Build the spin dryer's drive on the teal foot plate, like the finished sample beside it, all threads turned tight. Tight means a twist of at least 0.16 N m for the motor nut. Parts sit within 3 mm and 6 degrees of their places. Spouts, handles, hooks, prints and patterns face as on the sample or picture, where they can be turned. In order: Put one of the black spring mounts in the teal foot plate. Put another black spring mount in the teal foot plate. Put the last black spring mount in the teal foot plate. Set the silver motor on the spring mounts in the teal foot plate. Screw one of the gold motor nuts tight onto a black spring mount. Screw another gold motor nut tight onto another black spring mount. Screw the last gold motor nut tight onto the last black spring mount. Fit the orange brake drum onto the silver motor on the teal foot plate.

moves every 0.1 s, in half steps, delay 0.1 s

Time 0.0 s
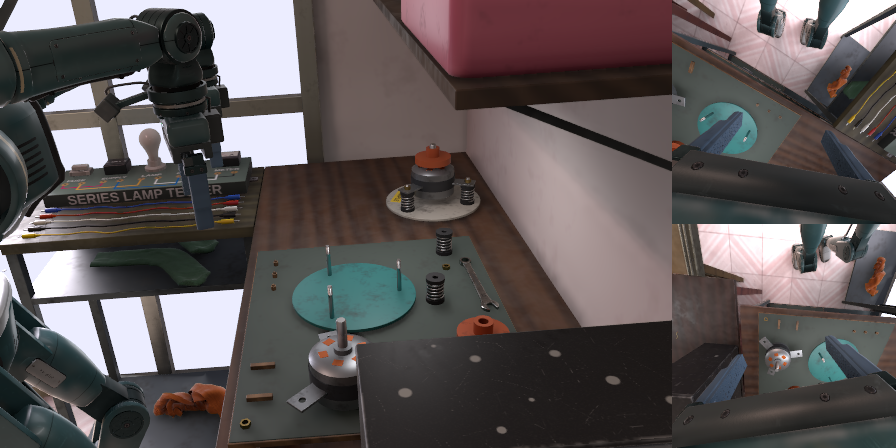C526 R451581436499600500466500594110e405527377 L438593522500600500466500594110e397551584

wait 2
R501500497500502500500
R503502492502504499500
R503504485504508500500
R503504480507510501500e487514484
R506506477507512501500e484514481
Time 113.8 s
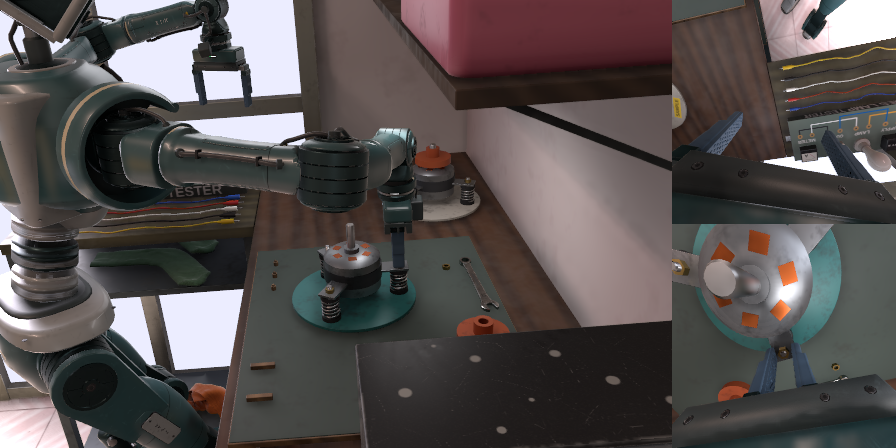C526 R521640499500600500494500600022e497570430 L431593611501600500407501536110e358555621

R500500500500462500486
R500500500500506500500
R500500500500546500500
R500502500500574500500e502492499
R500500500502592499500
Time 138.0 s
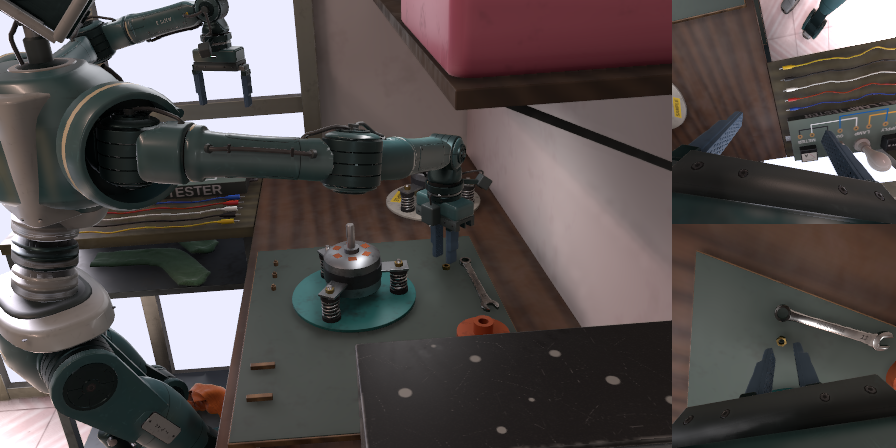C526 R545652520499600500557500418027e503577461 L431593611501600500407501536110e358555621

hold
hold
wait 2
R500502500
R500506500501498497500
R498510501501496497497
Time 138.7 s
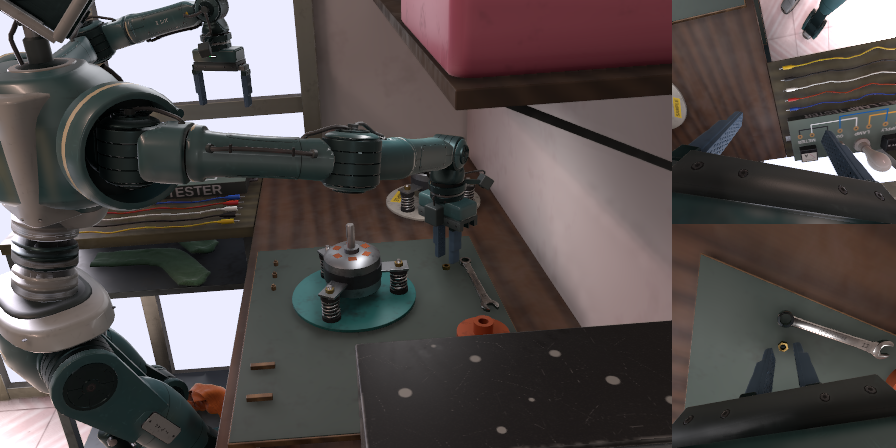C526 R546652521499600500559500419027e502578463 L431593611501600500407501536110e358555621

R498510501
R501510502500498500500
R501510502
R500510500
R500510500
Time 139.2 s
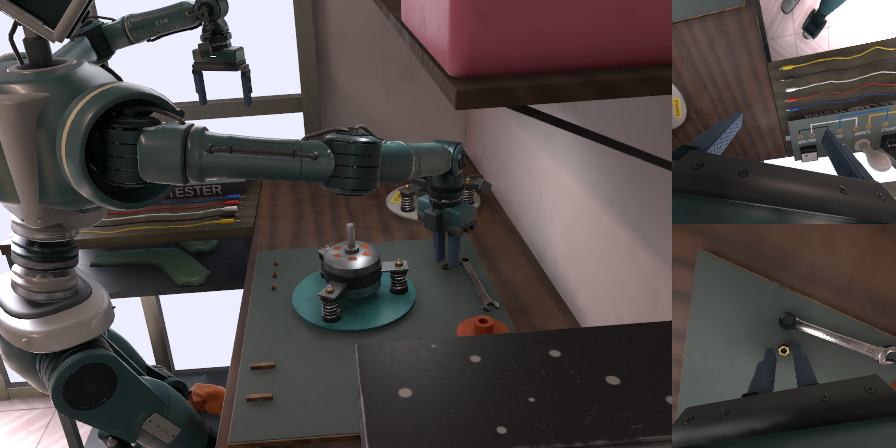C526 R546655521501600500561500420024e502579463 L431593611501600500407501536110e358555621

R500512500
R500512500
R500510500
R500510500
R500500500
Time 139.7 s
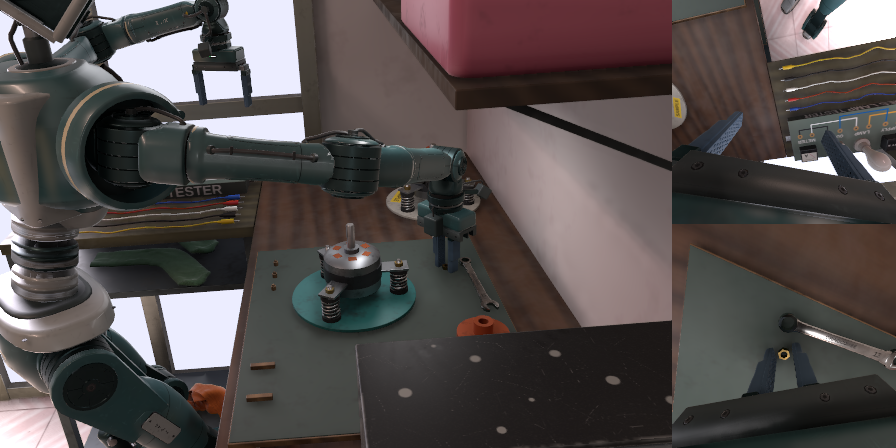C526 R546658521501600500561500420024e502580464 L431593611501600500407501536110e358555621

hold
hold
hold
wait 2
R499500498500502500500
R497498499500504500484
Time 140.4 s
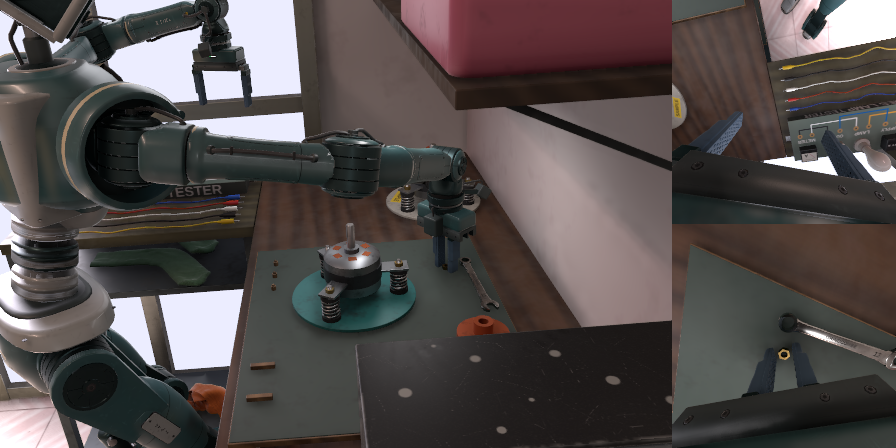C526 R546658521501600500561500420024e502580464 L431593611501600500407501536110e358555621

hold
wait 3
R500500500
hold
hold
R490494498500494500500
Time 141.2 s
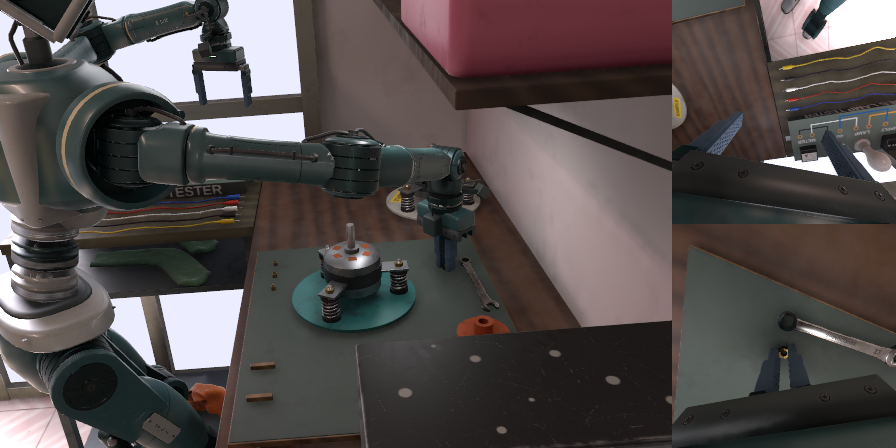C526 R546657521501600500559500419013e502580464 L431593611501600500407501536110e358555621

R476484497500486500500
R457472495498478501500
R444464495499470503500
R438460493501466502500
R436460492501464502500
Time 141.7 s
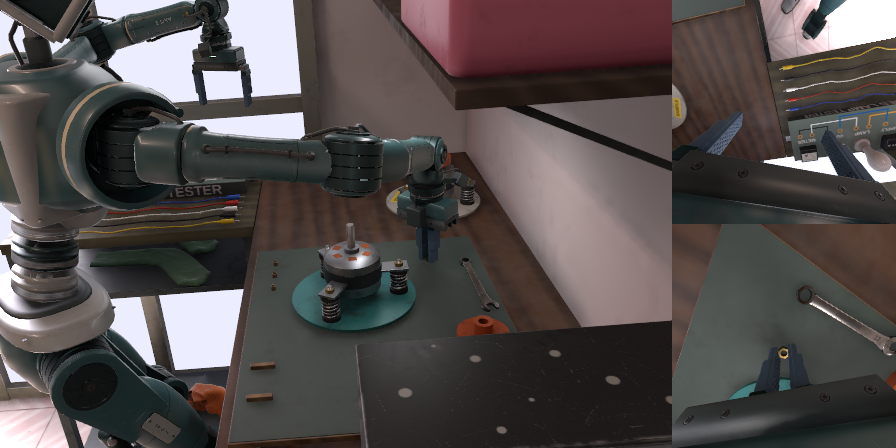C526 R535650520501600500574500433013e502577456 L431593611501600500407501536110e358555621

R435460495498464501500
R435460495498464501500
R434462493501464502500
R434462493501464502500
R434460493499466503500
